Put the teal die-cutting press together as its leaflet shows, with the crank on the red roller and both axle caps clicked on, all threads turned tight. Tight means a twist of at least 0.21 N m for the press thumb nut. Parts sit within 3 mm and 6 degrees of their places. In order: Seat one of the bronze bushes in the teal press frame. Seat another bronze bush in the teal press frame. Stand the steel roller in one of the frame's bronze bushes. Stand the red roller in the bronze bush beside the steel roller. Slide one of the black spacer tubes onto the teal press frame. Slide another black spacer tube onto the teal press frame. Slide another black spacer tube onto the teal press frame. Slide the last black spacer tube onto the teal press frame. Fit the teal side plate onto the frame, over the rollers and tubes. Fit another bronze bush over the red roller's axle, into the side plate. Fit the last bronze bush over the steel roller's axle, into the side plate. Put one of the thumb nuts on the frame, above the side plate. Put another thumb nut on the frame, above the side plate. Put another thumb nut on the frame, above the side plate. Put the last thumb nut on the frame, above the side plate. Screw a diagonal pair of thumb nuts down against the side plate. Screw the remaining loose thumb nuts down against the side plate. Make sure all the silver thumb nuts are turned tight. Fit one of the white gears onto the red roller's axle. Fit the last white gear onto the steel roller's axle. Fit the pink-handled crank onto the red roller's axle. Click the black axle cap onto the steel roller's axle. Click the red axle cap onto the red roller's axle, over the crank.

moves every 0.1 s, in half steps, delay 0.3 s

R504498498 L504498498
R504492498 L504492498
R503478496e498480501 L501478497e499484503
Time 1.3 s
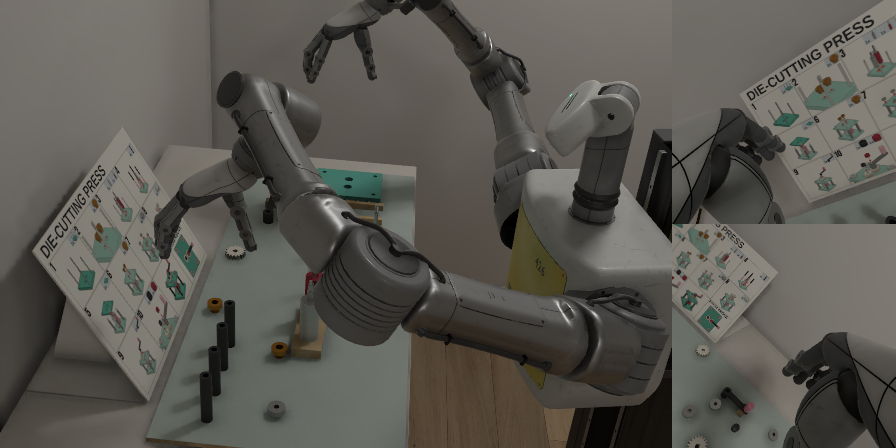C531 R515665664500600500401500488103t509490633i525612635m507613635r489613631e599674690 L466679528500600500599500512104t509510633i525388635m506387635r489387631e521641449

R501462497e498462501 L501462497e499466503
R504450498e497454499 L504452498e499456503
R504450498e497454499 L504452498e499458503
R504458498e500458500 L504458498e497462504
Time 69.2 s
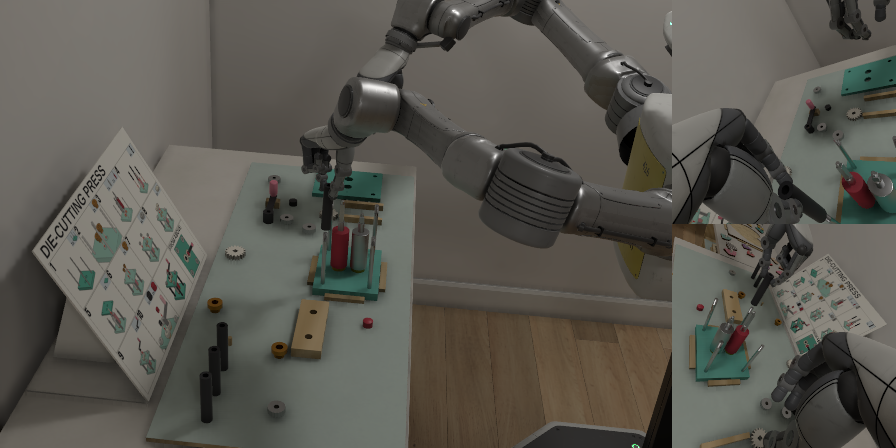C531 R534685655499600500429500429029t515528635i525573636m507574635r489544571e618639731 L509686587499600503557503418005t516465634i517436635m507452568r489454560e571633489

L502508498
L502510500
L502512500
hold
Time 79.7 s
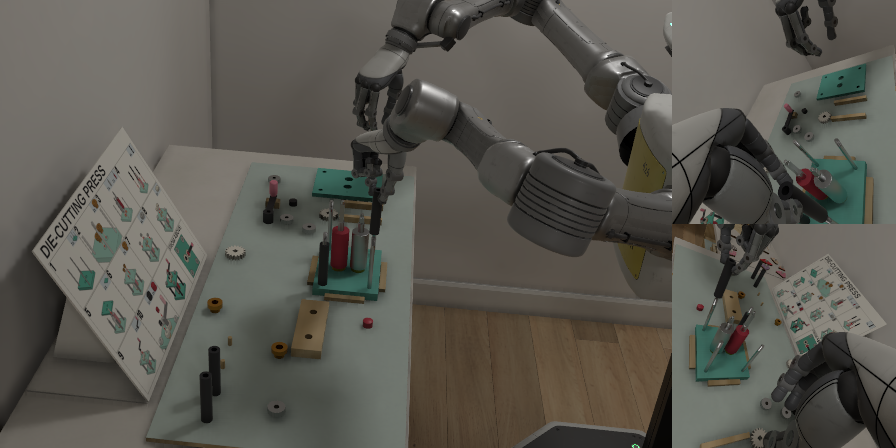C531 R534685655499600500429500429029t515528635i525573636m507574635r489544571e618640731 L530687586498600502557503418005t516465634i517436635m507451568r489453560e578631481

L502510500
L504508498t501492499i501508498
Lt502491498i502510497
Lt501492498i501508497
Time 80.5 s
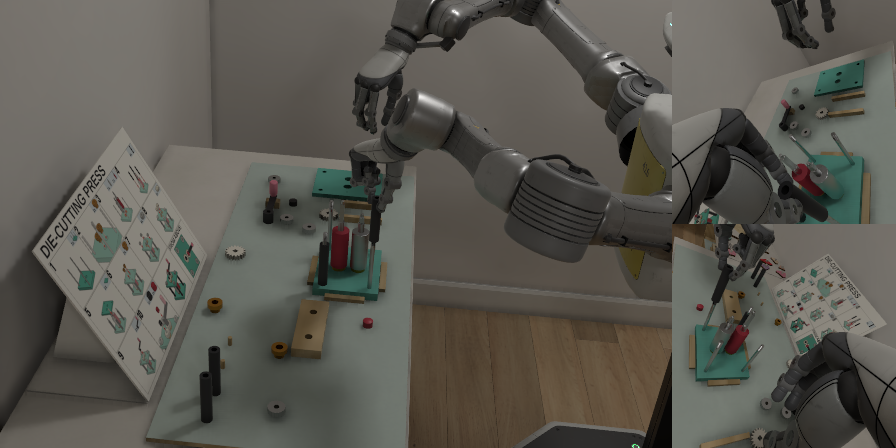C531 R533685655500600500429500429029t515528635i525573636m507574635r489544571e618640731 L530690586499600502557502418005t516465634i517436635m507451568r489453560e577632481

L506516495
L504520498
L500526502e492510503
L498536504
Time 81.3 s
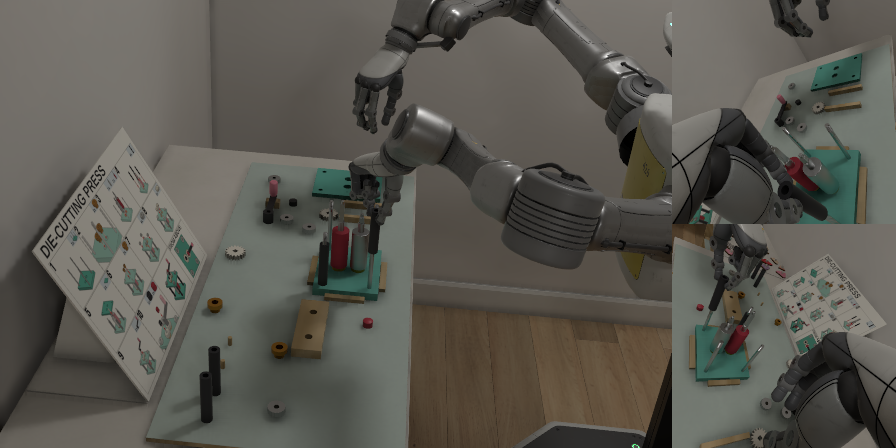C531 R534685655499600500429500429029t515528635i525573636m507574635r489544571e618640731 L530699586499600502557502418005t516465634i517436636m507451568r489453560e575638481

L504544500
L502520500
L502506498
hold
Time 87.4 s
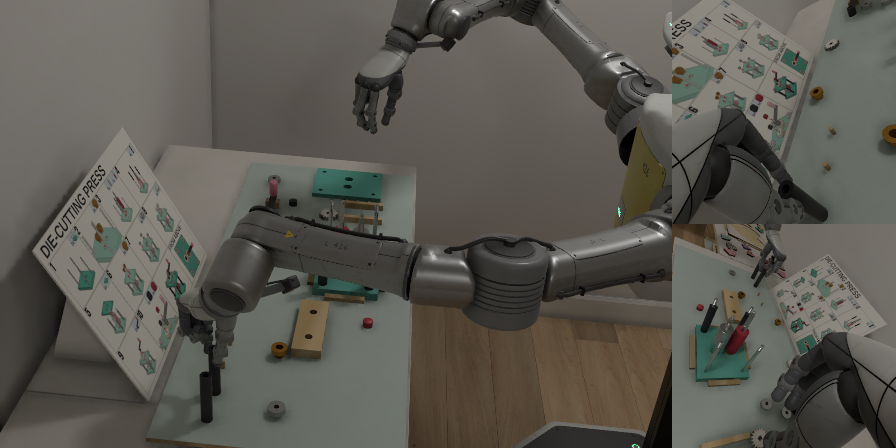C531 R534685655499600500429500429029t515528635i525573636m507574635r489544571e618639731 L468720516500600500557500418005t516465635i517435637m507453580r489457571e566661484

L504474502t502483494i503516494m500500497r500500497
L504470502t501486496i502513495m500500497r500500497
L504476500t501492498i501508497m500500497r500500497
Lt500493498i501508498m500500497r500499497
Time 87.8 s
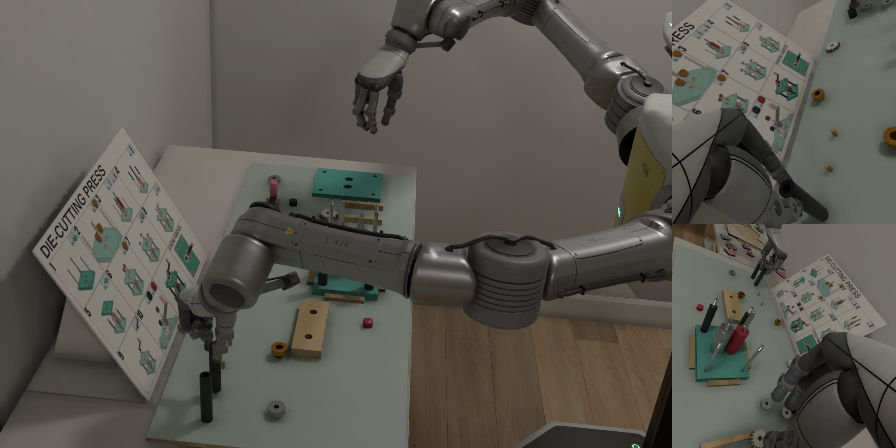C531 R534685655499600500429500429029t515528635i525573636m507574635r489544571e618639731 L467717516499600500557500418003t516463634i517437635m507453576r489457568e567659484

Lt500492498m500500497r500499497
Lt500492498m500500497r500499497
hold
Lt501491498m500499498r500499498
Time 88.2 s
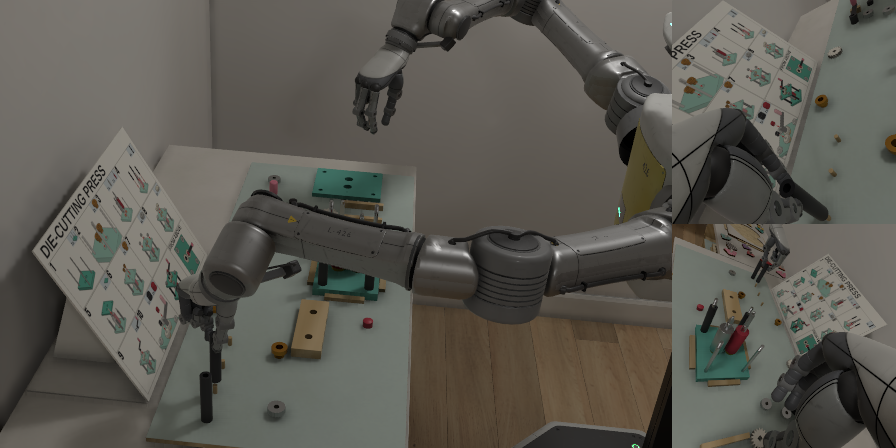C531 R534685655499600500429500429029t515528635i525573636m507574635r489544571e618639731 L468714516500600500557500418003t516464634i517436636m507453573r489456564e567658484

hold
L504496502
hold
hold
hold
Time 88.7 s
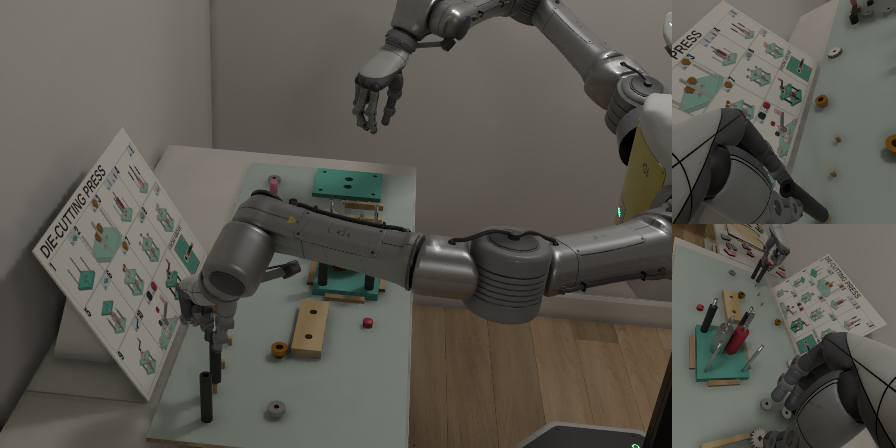C531 R534685655499600500429500429029t515528635i525573636m507574635r489544571e618639731 L468713516500600500557500418004t516464634i517436636m507452570r489455561e567658484

L514482525
L525470552
L535464573t500491497i501509497m500500499r500499500e509468493
L540468587502500500500t501489496i502511496e508468497
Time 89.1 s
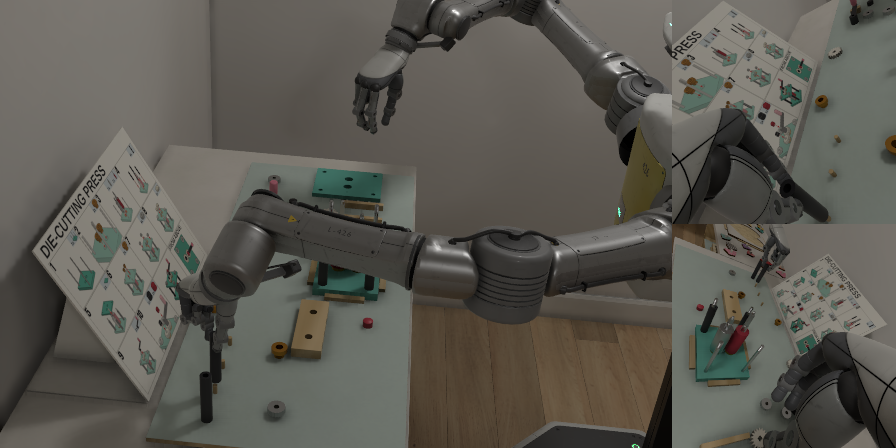C531 R533685655500600500429500429029t515528635i525573636m507574635r489544571e618640731 L468712518500600500557500418004t516464634i517436636m507452570r489455561e567657483

L543470594t501487496i502513496m500500498e506470501
L543472594t501485495i502514495r500500499e501472508
L543472594t501484495i502515494e497472514
L543472594502502500500t502482494i503517493e496474518
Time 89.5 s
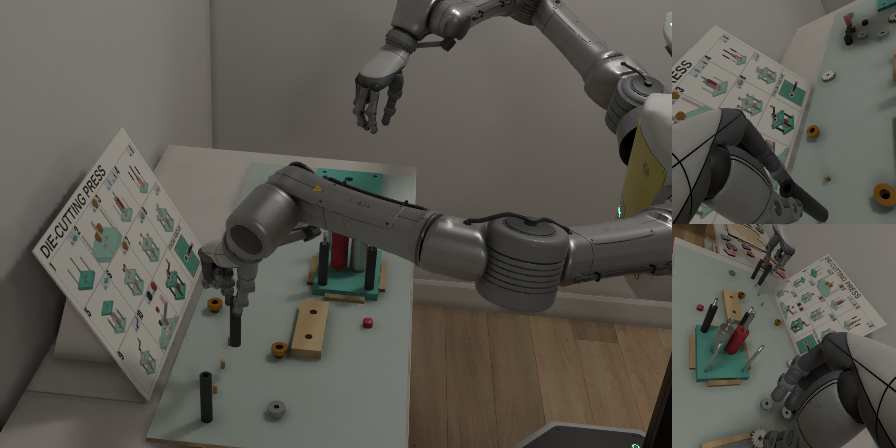C531 R534685655499600500429500429029t515528635i525573636m507574635r489544571e618640731 L476706535499600500557501418004t516464634i517437636m507452569r489454561e570650481

L543472594t502482494i503516494e494476523
L543470594504500500500t502482494e491476527
L545472594t502482494e491476529
L543470592t501482494e487476535
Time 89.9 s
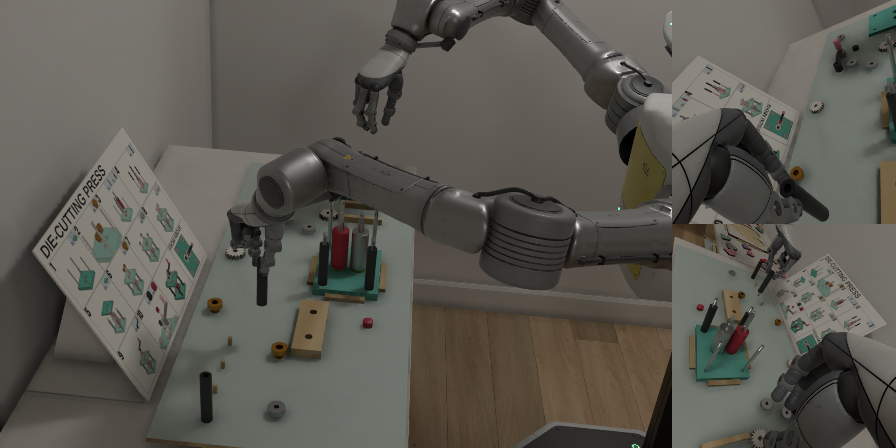C531 R534685655500600500429500429029t515528635i525573636m507574635r489544571e618639731 L485700556499600501557501418003t516464634i517437635m507452568r489454560e570643484

L543472592t501483494e486478540
L543472592502500500500t501483494e486476544
L543472594504502500500t501483495e487474548
L543472592t501483495
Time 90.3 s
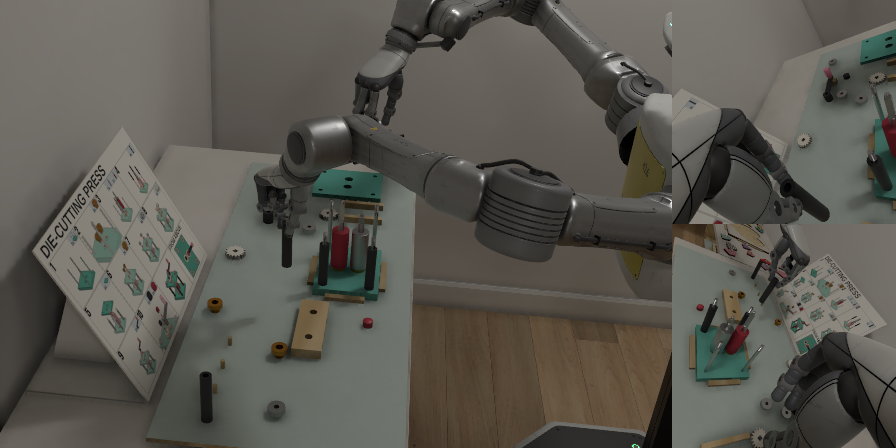C531 R534685655499600500429500429029t515528635i525573636m507574635r489544571e618640731 L494694576500600502557502418003t516463634i518437635m507452568r489454560e569637490

L543470592t501485496i502514495
L543472592t501490497i501509497
L545472594502500502500t501492498i501507498
L543476588t501492498e492478559
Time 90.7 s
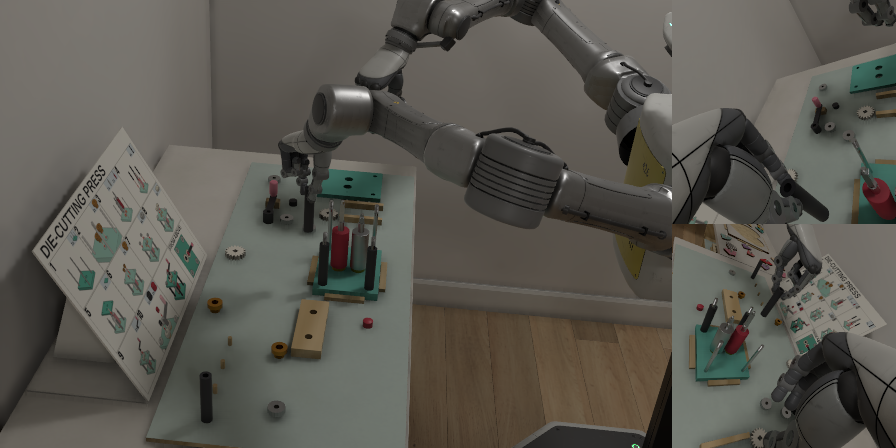C531 R534685655499600500429500429029t515528635i525573636m507574635r489544571e618640731 L502689596500600503556503417003t516463634i518437635m507452568r489454560e566631500

L530490563502500500500t501492498m500500501r500500501e492486547
L520504536t501492498
L509508513502500500500t501491497i501509497
Lt501492498i501508498
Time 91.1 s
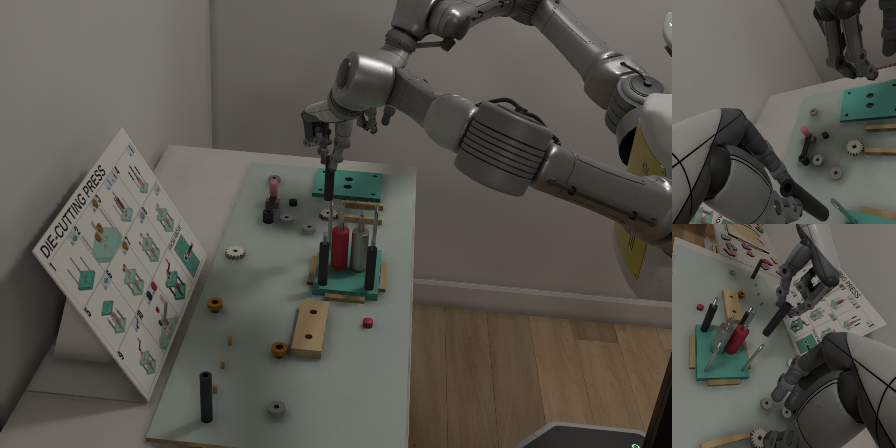C531 R534685655499600500429500429029t515528635i525573636m507574635r489544571e618639731 L511685614500600504556503417004t516464634i517436636m507452568r489454560e565626512

L502500496t501492498
Lt501492498
hold
hold
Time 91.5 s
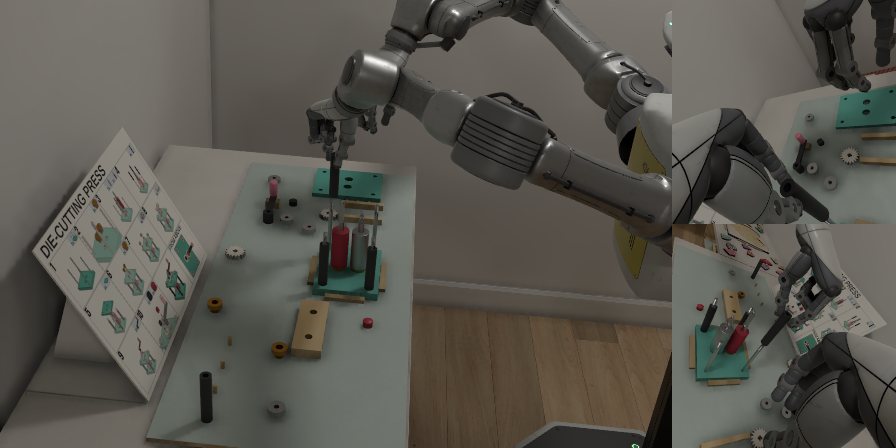C531 R534685655500600500429500429029t515528635i525573636m507574635r489544571e618639731 L511686616500600505556504418004t516464634i517436636m507452568r489454561e564626513

L502498496
L499498494
hold
hold
hold
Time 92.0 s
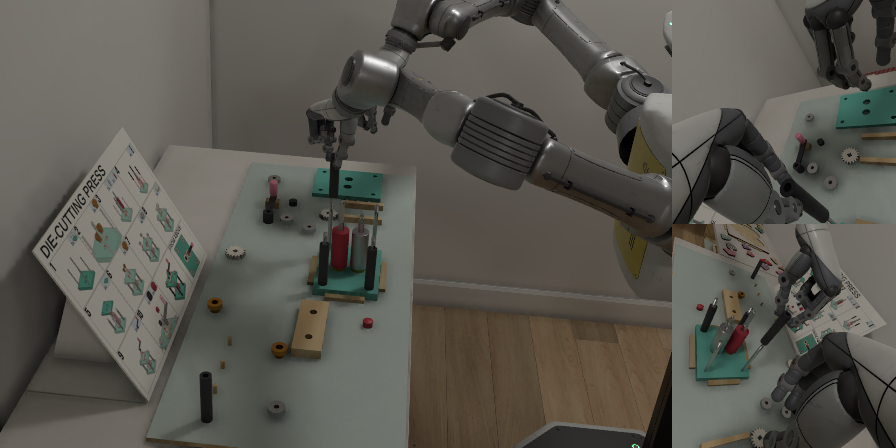C531 R534685655499600500429500429029t515528635i525573636m507574635r489544571e618639731 L511686616500600505556504417004t516464634i517436636m507452568r489454561e564626513

L504506498502500502500
L502512498
L502512498502500500500
L502510500
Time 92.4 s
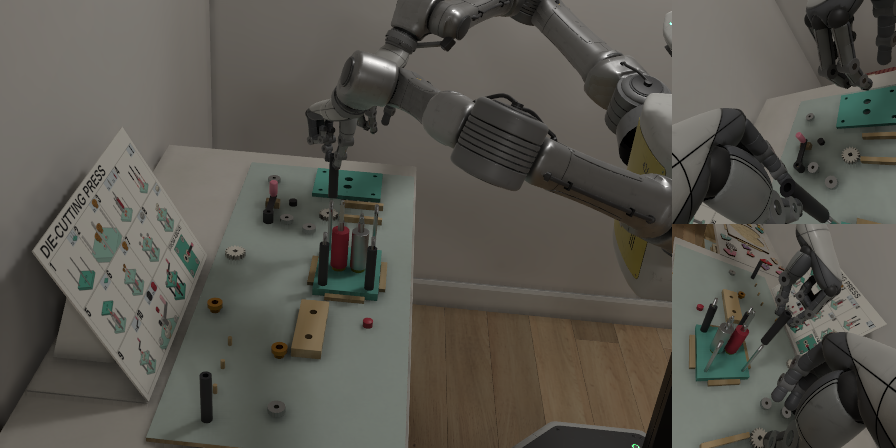C531 R534685655499600500429500429029t515528635i525573636m507574635r489544571e618639731 L511686616500600505556504418004t516464634i517436636m507452568r489454561e564627513

L502510498
L502510498
L502506498
hold
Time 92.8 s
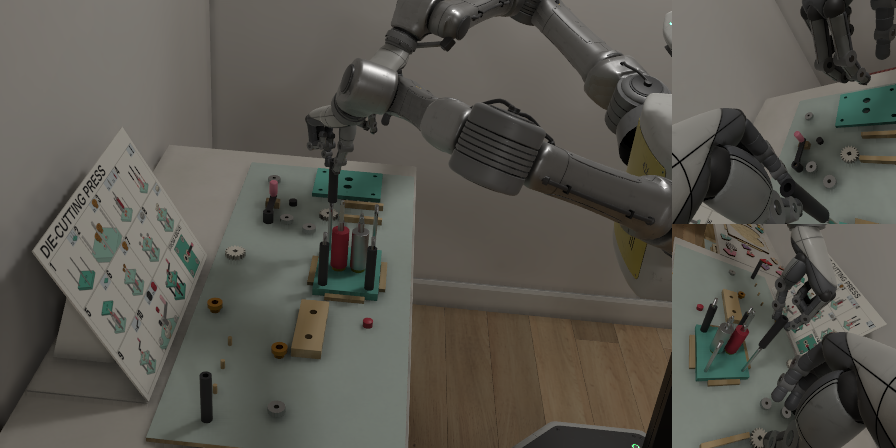C531 R534685655499600500429500429029t515528635i525573636m507574635r489544571e618639731 L511689616500600506556505418004t516464634i517436636m507452568r489454561e563628512

hold
hold
L506506495
L507512491
L505516493
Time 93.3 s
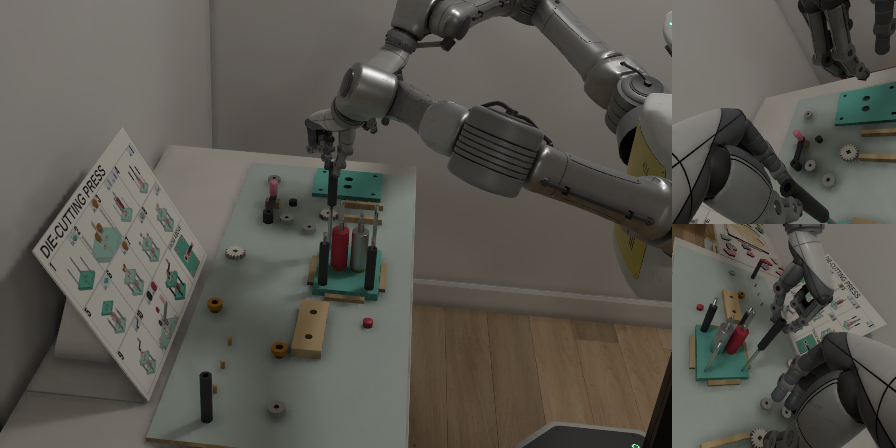C531 R534685655499600500429500429029t515528635i525573636m507574635r489544571e618639731 L511690616500600506556505418004t516464634i517436636m507452568r489454561e563629512

L502520496
L500528500
L498536502e491518511
L500556502e487528509
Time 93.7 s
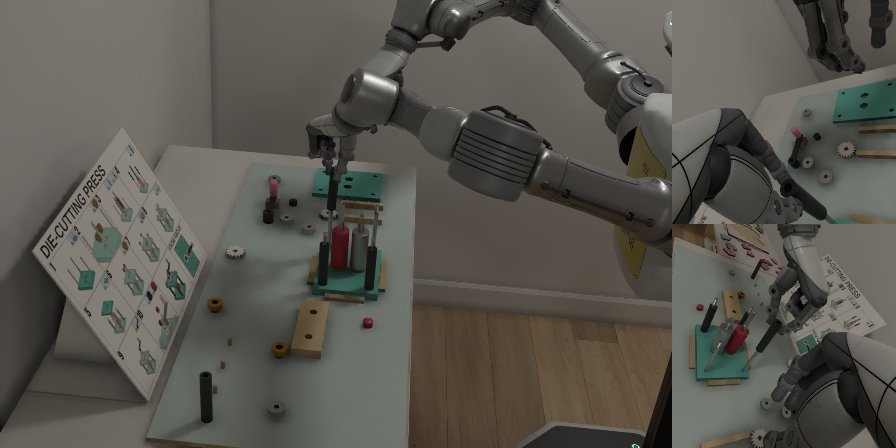C531 R534685655499600500429500429029t515528635i525573636m507574635r489544571e618639731 L511694615500600506556505418004t516464634i517436636m507452568r489454561e563631511

L502574500e482542506
L502578498t501491498i501510497e482548504
L502568498t501492498i501509497e484546506
L504542498
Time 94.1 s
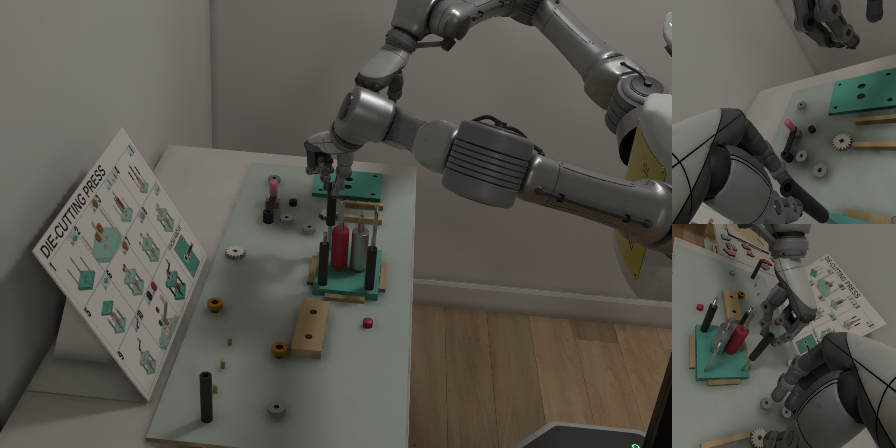C531 R534685655499600500429499429029t515528635i525573636m507574635r489544571e618639731 L511706616500600506556505418004t516464634i517436636m507452568r489454561e560636513

L504518498
L504506498
hold
hold
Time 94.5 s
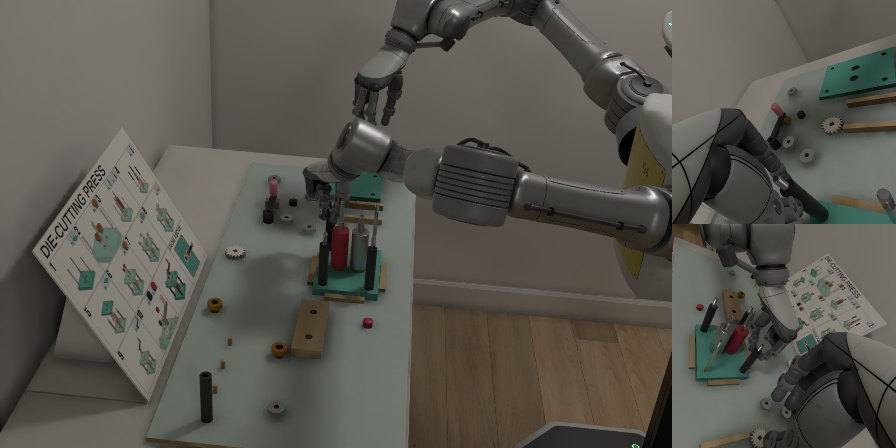C531 R534685655499600500429500429029t515528635i525573636m507574635r489544571e618640731 L511716616500600506556505418004t516464635i517436636m507452568r489454561e558643513

Lt501493498i501507498
L502498498t500498499i500502499
Lt500501500i500499500
hold
Lt500501500i500499500
Lt500501500i500499500
Lt500503500i500497500
Lt499505500i499494500m500500502r500501503
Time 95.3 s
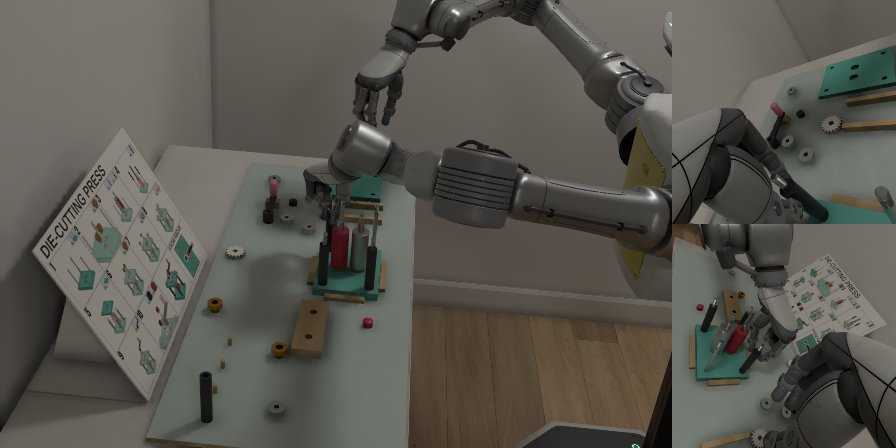C531 R534685655499600500429500429029t515528635i525573636m507574635r489544571e618640731 L511716616500600506556505418007t516466635i517434636m507452569r489454561e558643513

Lt499503500i499495500m500499504r500501506
Lm500501504r500501506
Lm500503506r500501506
Li500501500m499503505r500502504
Lm499501504r500501503
Lm500500502
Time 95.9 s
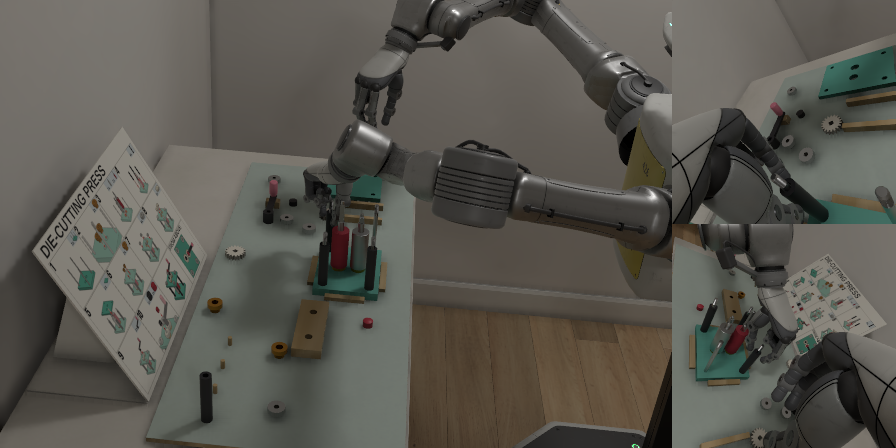C531 R534685655499600500429500429029t515528635i525573636m507574635r489544571e618640731 L511716616500600506556505418013t515470635i516428636m507452573r489455567e558643513

L502496498m500499502r500500501
Lm500499502
L502490498
L502468498m500499502
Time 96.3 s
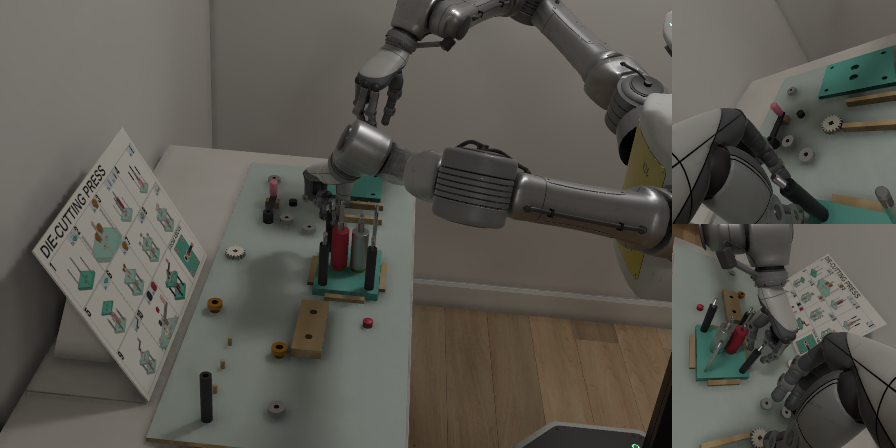C531 R534685655499600500429500429029t515528635i525573636m507574635r489544571e618640731 L511716616500600506556505418012t515470635i516429636m507454578r489456571e558643513

L501442494
L499416486
L494406475e523448486
L485428447t500503500i500497500e521464472
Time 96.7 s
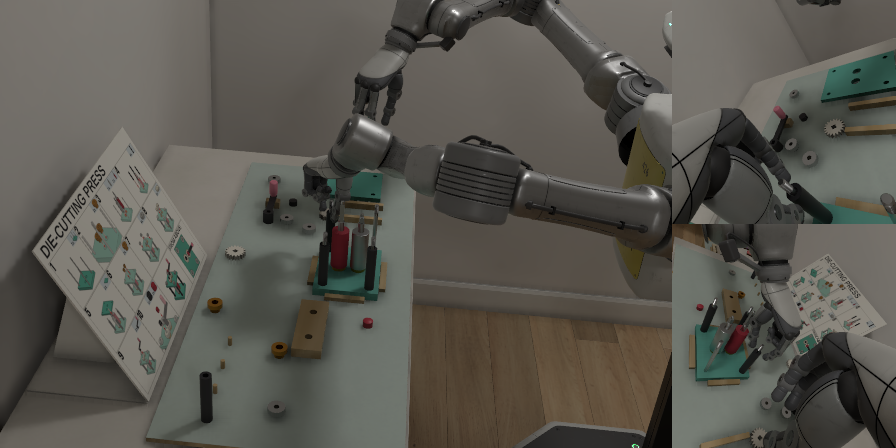C531 R534685655500600500429500429029t515528635i525573636m507574635r489544571e618640731 L511710616500600506556505418012t515470635i516429636m507453580r489457571e559639512

L472460420498500500500e520488454
L465490403e515510446
L462506399e513520445
L464512397498500500500e513524447
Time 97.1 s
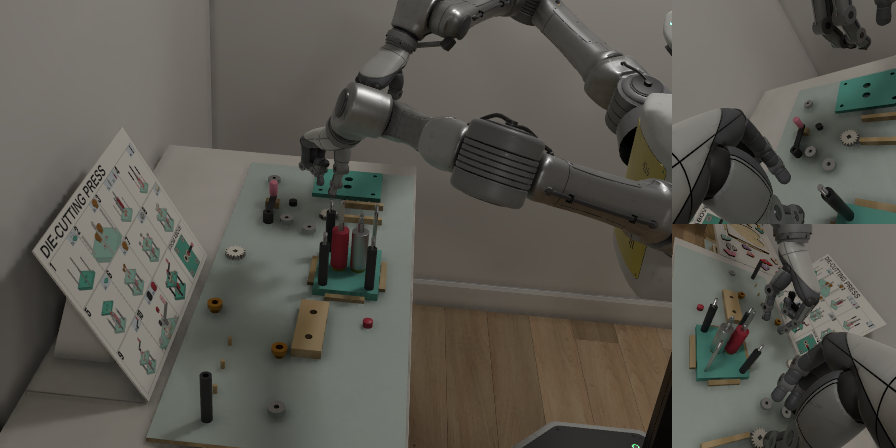C531 R534685655499600500429499429029t515528635i525573636m507574635r489544571e618640731 L507695606499600506556505418015t515472635i516427636m507453580r489457571e565631505

L464514397e512526453
L464514399e512528457
L464514399498500498500e510528461
L464512397e509528465
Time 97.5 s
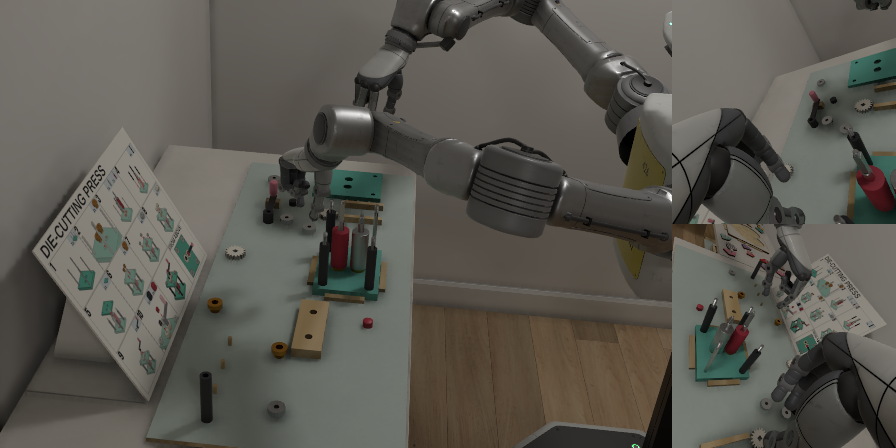C531 R534685655499600500429500429029t515528635i525573636m507574635r489544571e618640731 L499698584499600505556505417017t515472635i516426636m507453580r489457571e568635492

L462514397496500500500e509528469
L464514399e508528475
L464514399e504528480
L464512399498498500500
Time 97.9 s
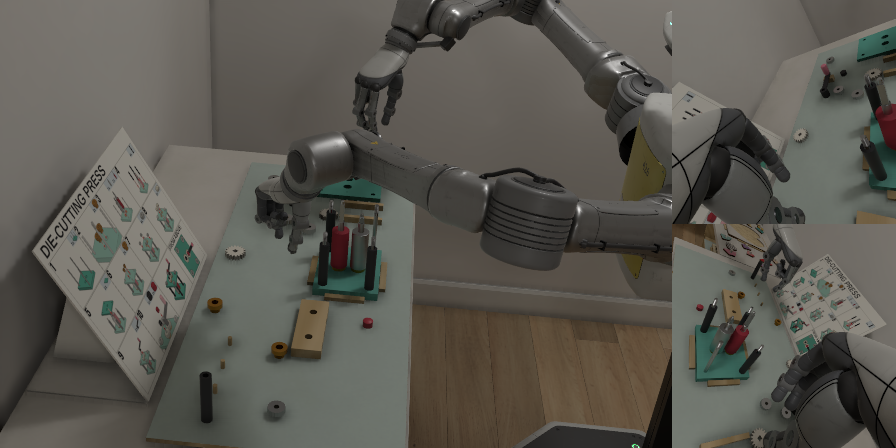C531 R534685655499600500429500429029t515528635i525573636m507574635r489544571e618639731 L490701562500600504556503417017t515472635i516426636m507453580r489457571e571641483

L462512399
L464514399
L464514399496500500500
L464514399e485524511
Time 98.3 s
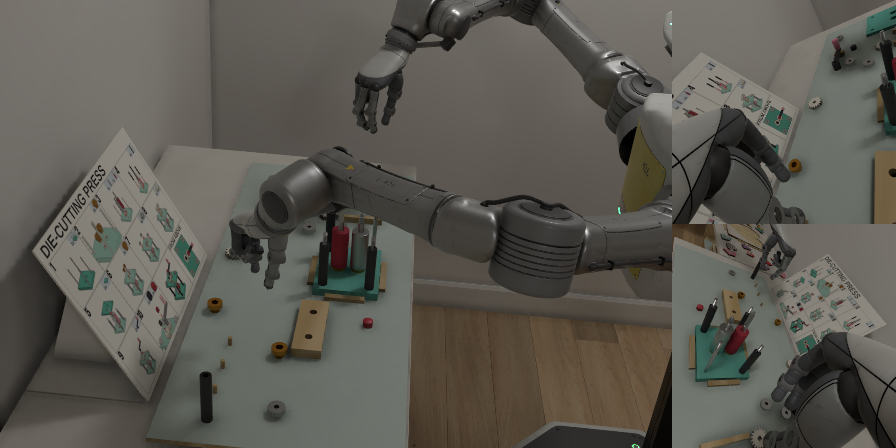C531 R534685655499600500429500429029t515528635i525573636m507574635r489544571e618639731 L482704540499600503557503418017t515472635i516426636m507453580r489457571e573646478

L464512401
L462512401498500500500
L463512403
L470510422
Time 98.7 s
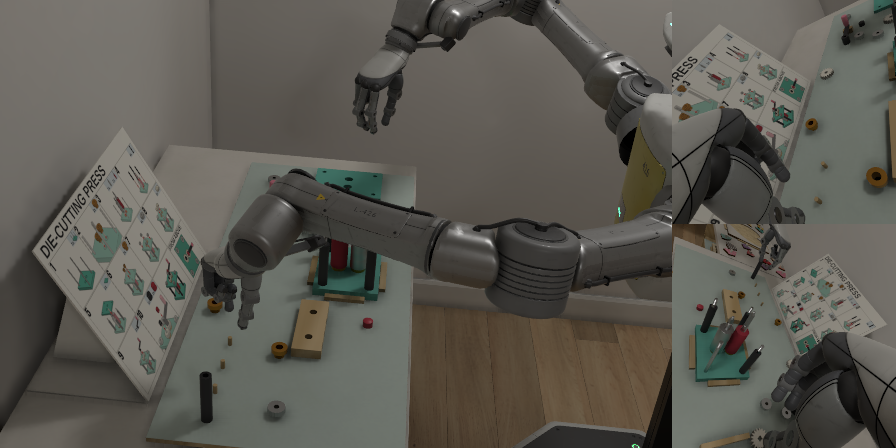C531 R534685655499600500429500429029t515528635i525573636m507574635r489544571e618640731 L474707519499600502557502418017t515472635i516426636m507453580r489457571e572652479

L483508445496498500500
L493502473
hold
L504496500498500500500
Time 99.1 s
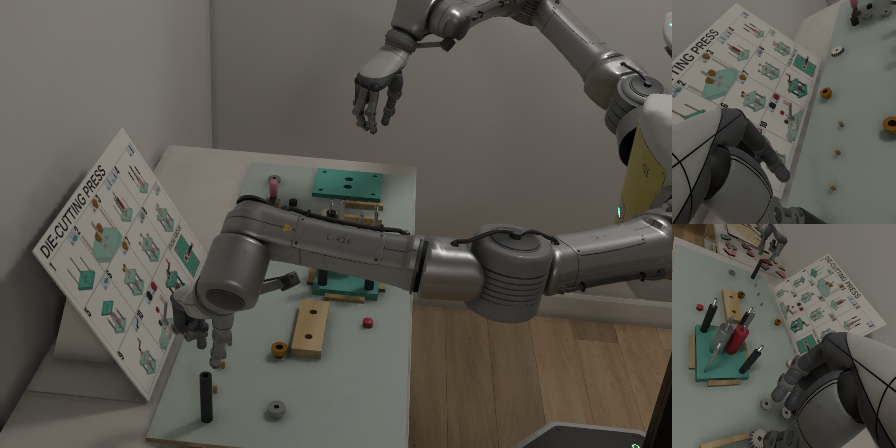C531 R533685655499600500429500429029t515528635i525573636m507574635r489544571e618640731 L467710501500600501557501418017t515472635i516426636m507453580r489457571e566658486

L504498502
hold
L504502504
L505522506
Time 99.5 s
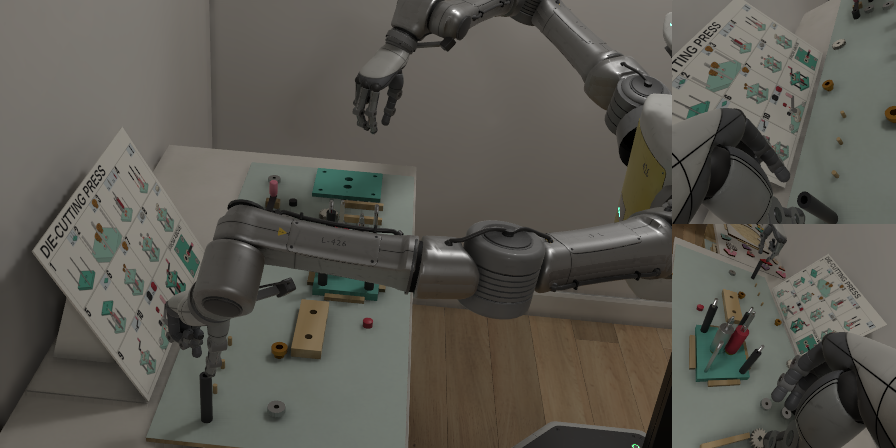C531 R534685655499600500429500429029t515528635i525573636m507574635r489544571e618640731 L466710500500600500557500418017t515472635i516426636m507453580r489457571e565658488

L505542506e489518513
L503544506e489520515
L502530504500500500500t501496500i500504500e489520513
L504516502t501493500i500507500
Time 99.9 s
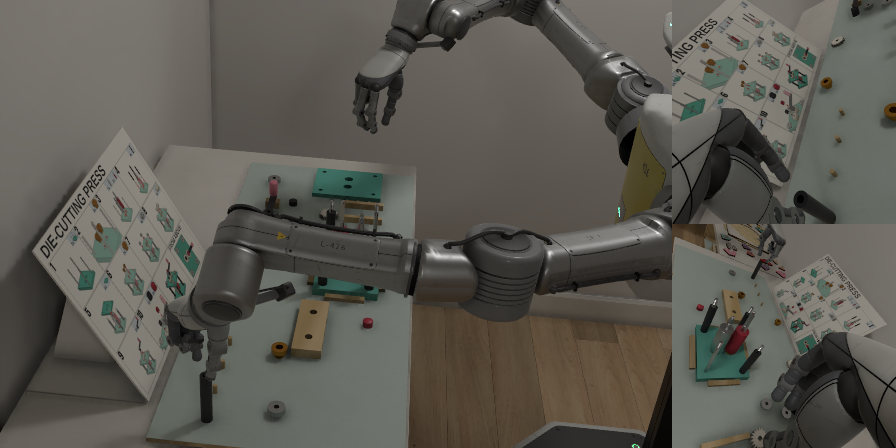C531 R534685655499600500429500429029t515528635i525573636m507574635r489544571e618640731 L466715501500600500557500418017t515472635i516426636m507453580r489457571e564660488

hold
L506500499t501495500i501507500
Lt501495500i501507500
Lt501495500
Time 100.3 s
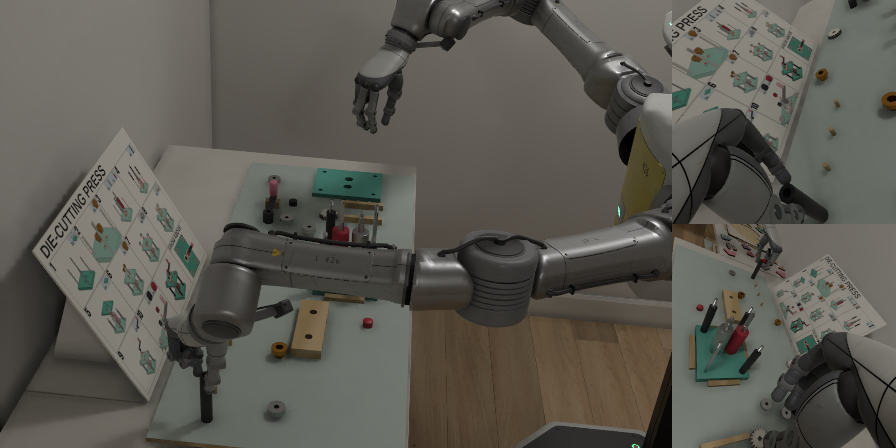C531 R534685655500600500429500429029t515528635i525573636m507574635r489544571e618639731 L466720501500600500557500418008t516467635i517432636m507453580r489457571e564662488

Lt501494498i501506498
L504494502t501489496i501511495m500500497r500500497
L504490502t501487495i502513494
L504482502t501486495i502514495m500500496r500500497
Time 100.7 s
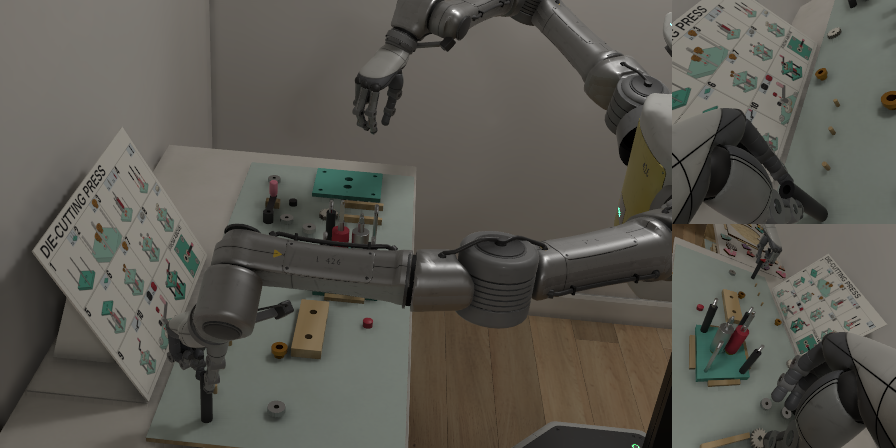C531 R534685655499600500429500429029t515528635i525573636m507574635r489544571e618639731 L466720501500600500557500418005t516465635i517436637m507453580r489457571e564662488

L506474501t501487496i502512496m500500497r500500497
L506470501t500492498i501507498m500500497r500500497
L504472502t500493498m500500497r500500497
L504482502t500493498m500500497r500499497
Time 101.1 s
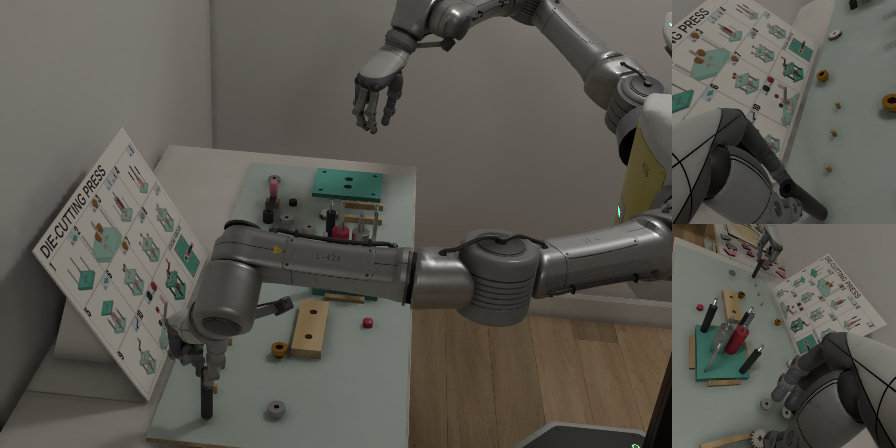C531 R534685655499600500429500429029t515528635i525573636m507574635r489544571e618639731 L466717501500600500557500418003t516464634i517437635m507453576r489457567e564661488

Lt500492498m500500497r500499497
hold
Lt500492498m500500497r500499498
hold
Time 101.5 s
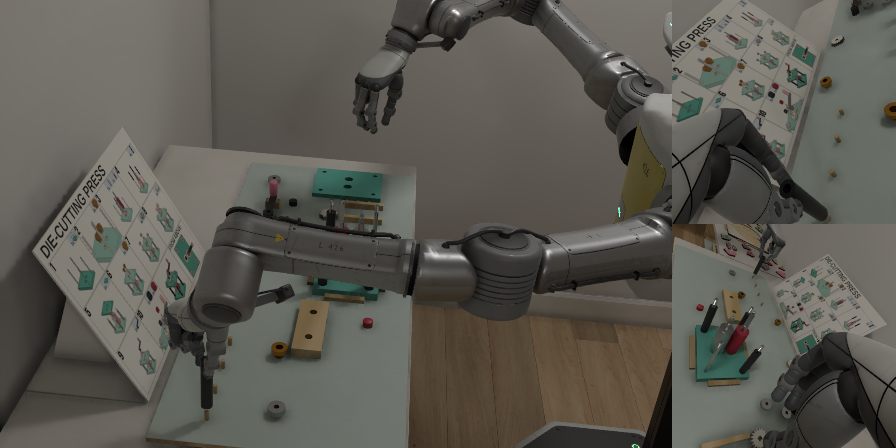C531 R534685655499600500429500429029t515528635i525573636m507574635r489544571e618639731 L466713501500600500557500418004t516464634i517437635m507452572r489456563e564659488

hold
L506498503
L507498505
hold
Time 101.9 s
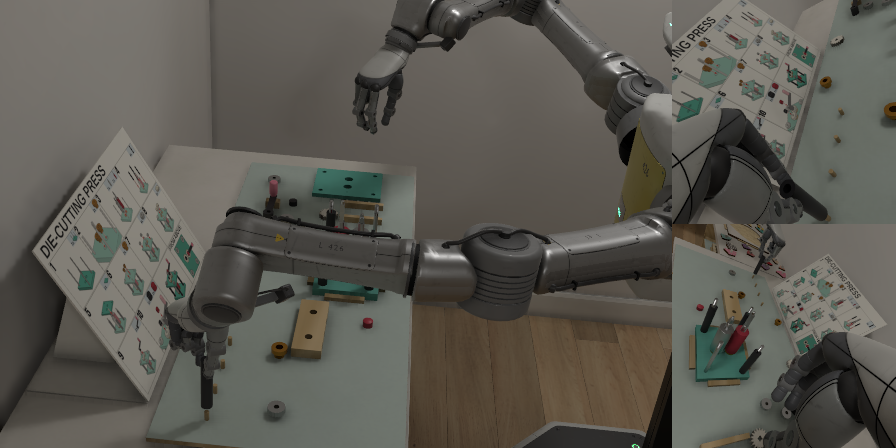C531 R534685655499600500429500429029t515528635i525573636m507574635r489544571e618639731 L466713501500600500557500418004t516464634i517437635m507452570r489455561e564659488

hold
L516482523
L531468547
L547462568t500491498m500499499r500499500e536464454
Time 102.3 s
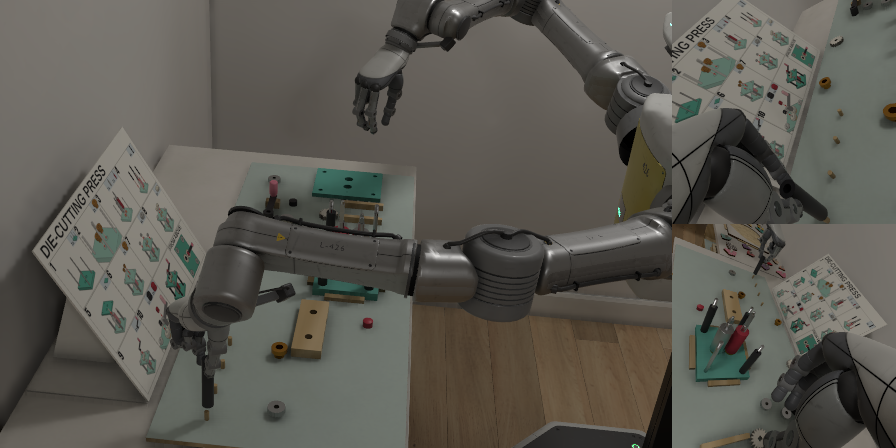C531 R534685655499600500429500429029t515528635i525573636m507574635r489544571e618639731 L466713501500600500557500418004t516464634i517437635m507452570r489455561e565659487

L554466583t501489497i502510497r500499499e535462463
L557470589502500500500t501488496i502511496m500499499e526462475
L555470589t501486496i502513496m500500499
L553470587t501485495i502515495
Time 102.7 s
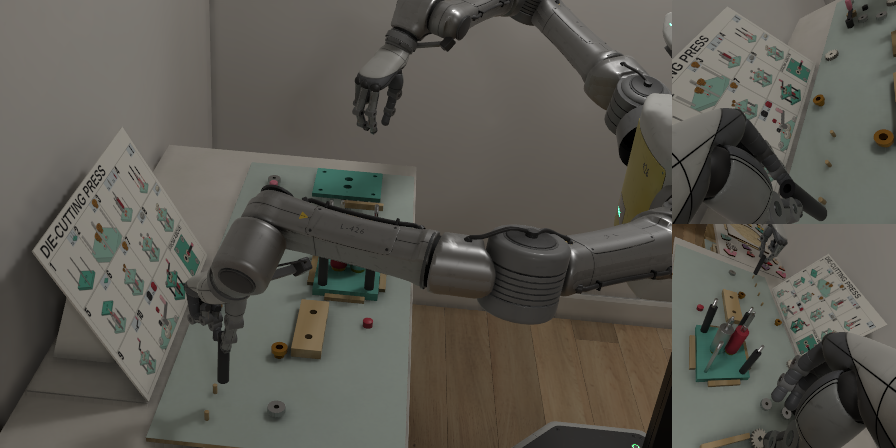C531 R534685655499600500429500429029t515528635i525573636m507574635r489544571e618639731 L475707515500600499557500418004t516464634i517437635m507452569r489454561e573652477

L553470589t501483494i502516494
L555470589504502498500t501484495e505472506
L555470587t501484495i503516494e503470510
L555470587502500500500t501484495
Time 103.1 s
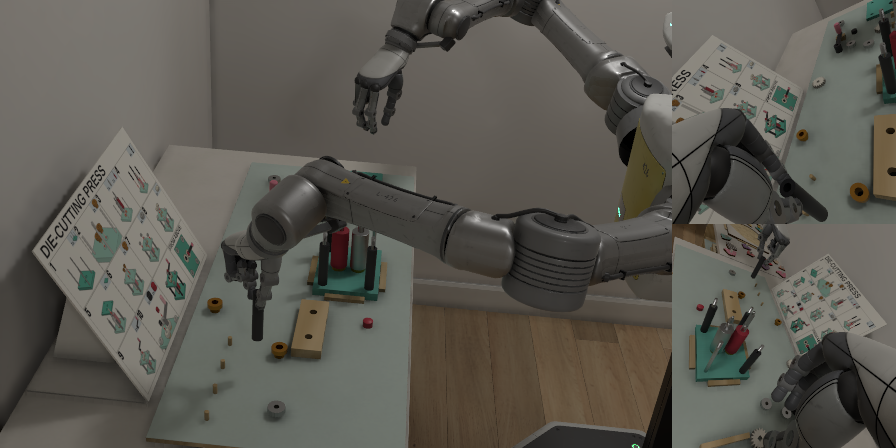C531 R534685655500600500429500429029t515528635i525573636m507574635r489544571e618640731 L485701534500600500557500418003t516463634i517437635m507451568r489454560e577644474

L555470587t501484494
L553470587t501484494
L553472587t501484494e491472527
L553472589t501484495e489470531
